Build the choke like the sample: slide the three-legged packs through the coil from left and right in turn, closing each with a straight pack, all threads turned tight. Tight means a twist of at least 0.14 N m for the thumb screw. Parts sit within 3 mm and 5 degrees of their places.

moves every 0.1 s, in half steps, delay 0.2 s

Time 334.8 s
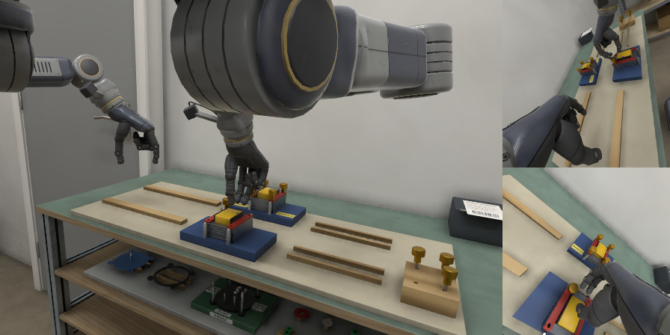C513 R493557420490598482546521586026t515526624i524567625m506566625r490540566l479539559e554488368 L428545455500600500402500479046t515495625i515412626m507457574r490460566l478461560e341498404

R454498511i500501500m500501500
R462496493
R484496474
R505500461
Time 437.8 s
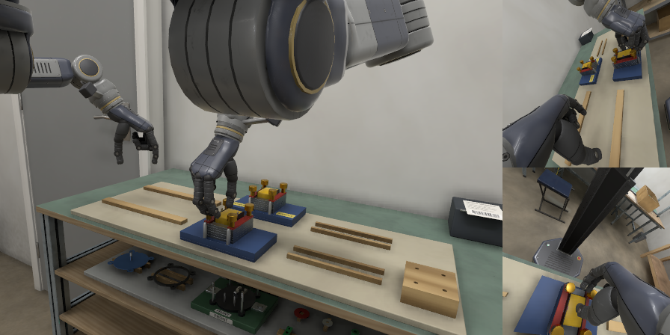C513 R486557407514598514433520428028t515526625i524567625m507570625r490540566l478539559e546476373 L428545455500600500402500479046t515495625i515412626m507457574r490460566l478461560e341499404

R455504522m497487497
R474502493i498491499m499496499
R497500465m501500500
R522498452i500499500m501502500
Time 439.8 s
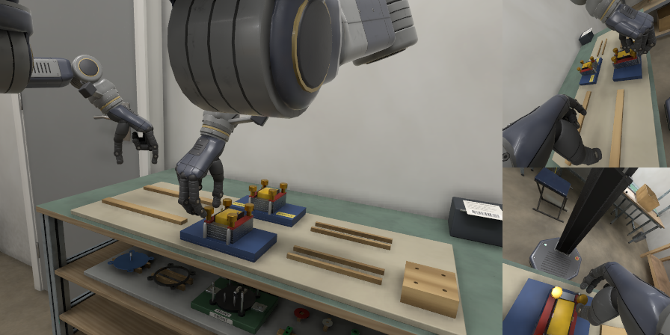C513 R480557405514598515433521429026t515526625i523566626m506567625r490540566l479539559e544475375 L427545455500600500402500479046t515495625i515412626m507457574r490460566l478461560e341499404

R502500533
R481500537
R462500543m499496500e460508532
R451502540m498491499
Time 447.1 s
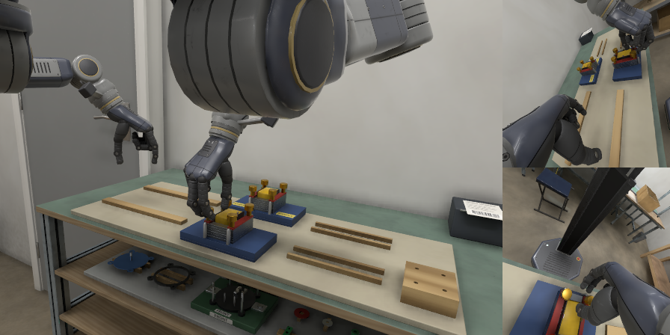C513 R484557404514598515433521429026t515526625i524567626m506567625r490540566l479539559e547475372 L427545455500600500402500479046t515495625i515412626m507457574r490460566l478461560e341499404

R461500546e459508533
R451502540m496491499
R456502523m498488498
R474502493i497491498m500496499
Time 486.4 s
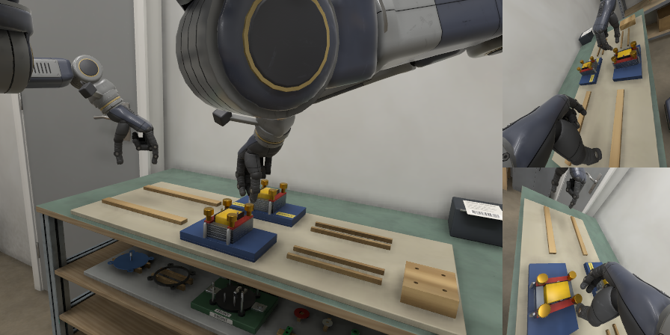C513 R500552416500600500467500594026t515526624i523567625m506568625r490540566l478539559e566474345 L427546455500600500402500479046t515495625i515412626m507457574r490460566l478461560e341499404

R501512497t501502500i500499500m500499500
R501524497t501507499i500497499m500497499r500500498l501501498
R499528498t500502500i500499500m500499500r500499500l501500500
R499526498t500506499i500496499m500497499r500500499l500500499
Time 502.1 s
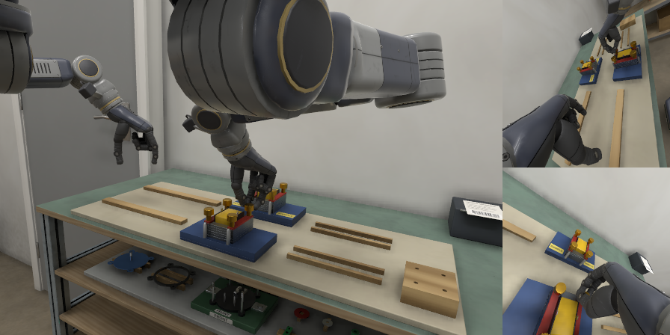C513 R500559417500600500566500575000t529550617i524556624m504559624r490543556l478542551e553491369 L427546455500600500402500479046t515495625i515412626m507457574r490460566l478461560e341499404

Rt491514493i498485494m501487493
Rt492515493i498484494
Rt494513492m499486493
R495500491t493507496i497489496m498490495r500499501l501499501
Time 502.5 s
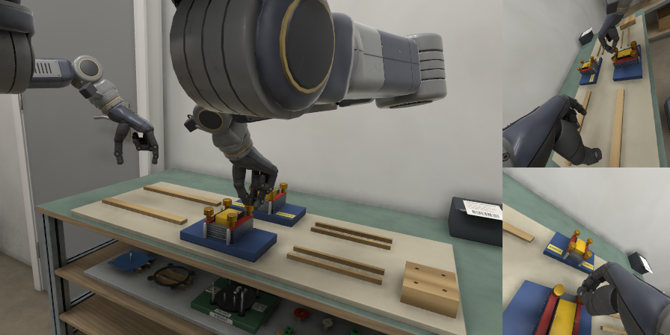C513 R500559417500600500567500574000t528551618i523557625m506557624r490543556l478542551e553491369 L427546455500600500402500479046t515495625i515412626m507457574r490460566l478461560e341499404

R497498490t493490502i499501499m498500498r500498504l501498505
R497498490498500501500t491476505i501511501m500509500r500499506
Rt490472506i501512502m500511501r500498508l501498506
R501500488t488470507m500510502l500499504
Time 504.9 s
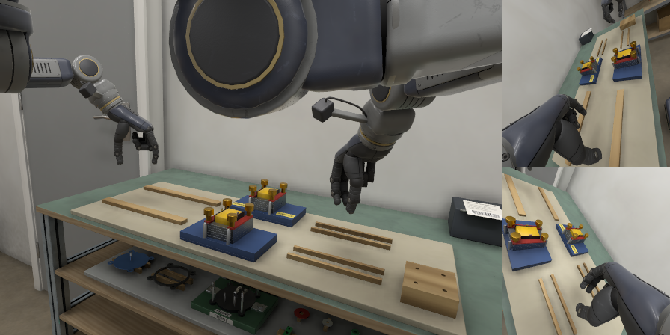C513 R546547392500600500488501599026t515526624i524567625m506567626r490540566l478539559e568479292 L427546455500600500402500479046t515495625i515412626m507457574r490460566l478461560e341499404

R540494477500476500500
R524496485500484500500
R511498492
R503498496
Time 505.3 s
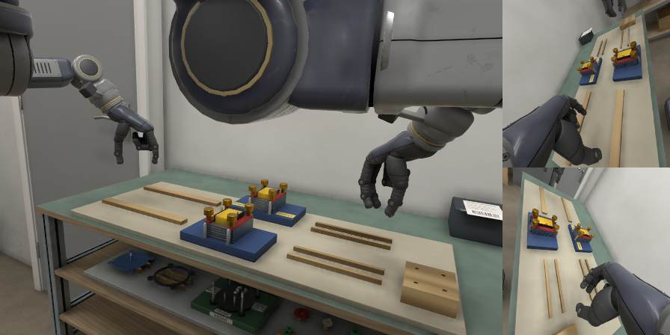C513 R558546385500600500466500594026t515526624i524567625m506567626r490540566l478539559e566492285 L428545455500600500402500479046t515495625i515412626m507457574r490460566l478461560e341499404

hold
hold
hold
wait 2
R497500499
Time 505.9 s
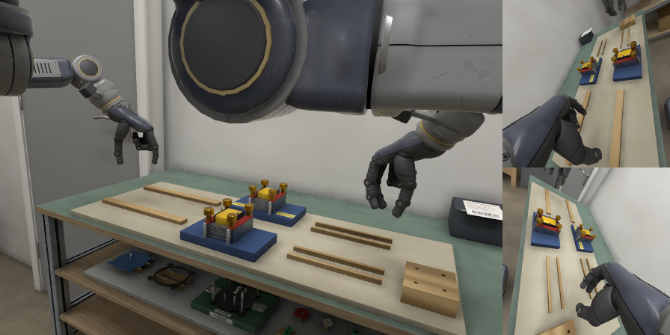C513 R560545385500600500463500593026t515526624i524567625m506567626r490540566l478539559e566493284 L428546455500600500402500479046t515495625i515412626m507457574r490460566l478461560e341499404

hold
hold
hold
hold
hold
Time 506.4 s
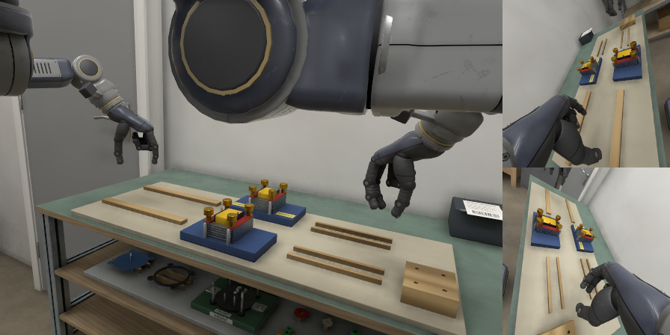C513 R560546385500600500463500593026t515526624i524567625m506567626r490540566l478539559e566493285 L428546455500600500402500479046t515495625i515412626m507457574r490460566l478461560e341499404

hold
hold
hold
hold
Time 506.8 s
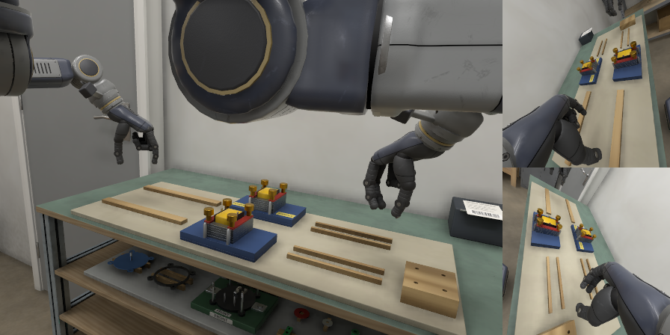C513 R560546385500600500463500593026t515526624i524567625m506567626r490540566l478539559e566493285 L428546455500600500402500479046t515495625i515412626m507457574r490460566l478461560e341499404

hold
hold
hold
hold
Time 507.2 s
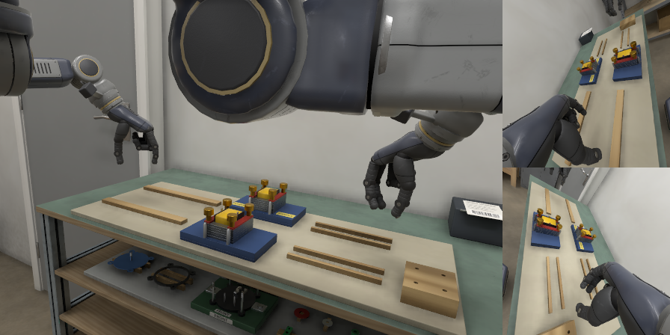C513 R560546385500600500463500593026t515526624i524567625m506567626r490540566l478539559e566493285 L428546455500600500402500479046t515495625i515412626m507457574r490460566l478461560e341499404

done
